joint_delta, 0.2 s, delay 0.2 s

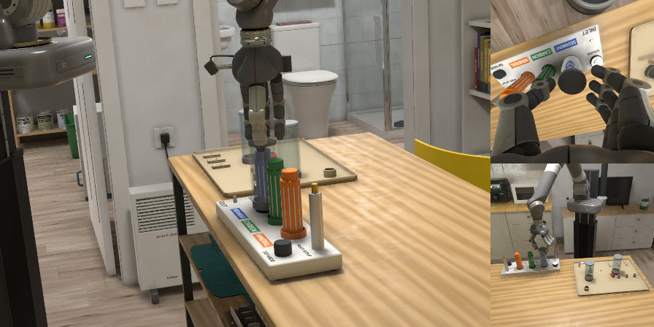R joints -2 40 -15 103 5 46 -132, 598 -89 188, 0 2 -100, -12 99 2, 63, tips 0 -44 176, 30 42 178, 0 42 178, -30 42 178. Torso joints 892. Base. Camera 951 -1618 534, -24 94 -25, 97 23 -7

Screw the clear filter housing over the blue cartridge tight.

R533506544496460487383473t500512500i500487500m500489500r500488500 B500500500
